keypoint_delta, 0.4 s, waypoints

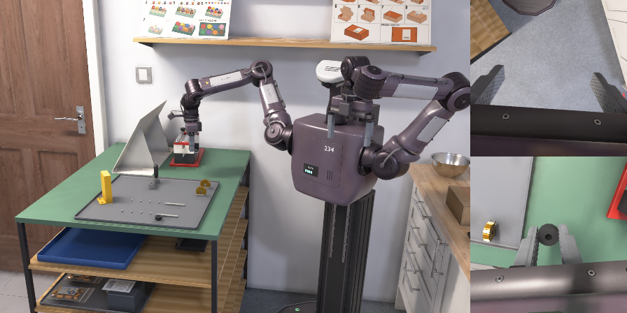R -182 634 1954, 0 100 0, -17 0 99, 24. L 345 395 1331, 0 100 0, 74 0 -68, 110. Base. Camera 779, 1 33 95, 100 -2 0

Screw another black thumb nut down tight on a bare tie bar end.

R504476583504500527495500474 L500500500499500500499500500 B500500500
